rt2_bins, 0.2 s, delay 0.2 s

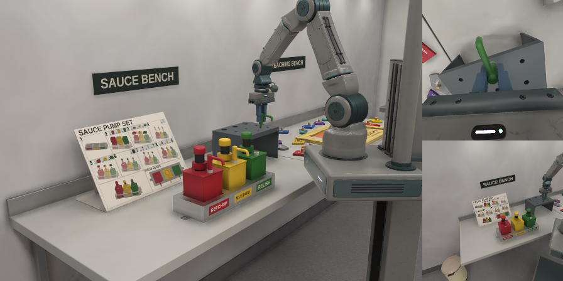R 311 -363 214, 0 0 -100, 82 58 0, 16. Base. Camera 508 1374 564, 1 -97 -25, -100 -1 -1

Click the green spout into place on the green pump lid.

0 120 165 128 128 129 130 255 128 128 128
